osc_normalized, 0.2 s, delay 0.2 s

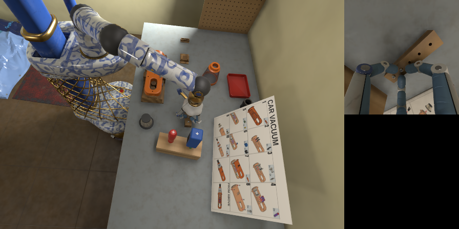R 563 -334 810, 0 -1 -100, 97 23 0, 18, tips 0 -17 132, 15 8 132, -15 9 133. Base. Camera 433 -708 1582, 6 44 -90, 100 4 8

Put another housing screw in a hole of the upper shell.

[0.001, -0.001, -0.011, 0.000, 0.000, 0.000, 0.74, 0.000, 0.000, 0.000, 0.000, 0.000, 0.000, 0.000, 0.000, 0.000, 0.000, 0.000, 0.000]
